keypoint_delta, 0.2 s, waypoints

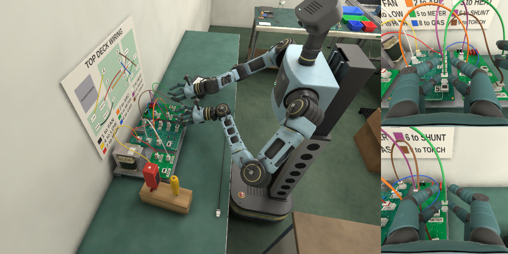R -99 695 898, -92 35 19, 19 -1 98, 17, tips 19 -17 131, 19 17 131, -19 13 131, -19 -11 130. L -63 697 725, -95 26 18, 19 2 98, 18, tips 19 17 131, 19 -17 131, -19 -12 131, -19 12 130. Base. Camera 822, 0 73 68, 100 0 0

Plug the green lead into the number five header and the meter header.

R480505482500500499499500499t500501500i500500500m500459467r500542467 L489505501500500506499499497m500541467r500459468 B500500500
